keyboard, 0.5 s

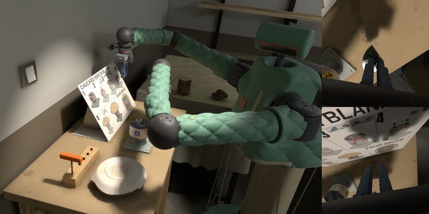R -151 498 1332, 0 100 0, 24 0 97, 14. L 43 611 1227, 0 100 0, 91 0 42, 8. Camera 739, 4 45 89, 100 -10 0

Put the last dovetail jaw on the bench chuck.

L> a66 r41 s102 e24 x8
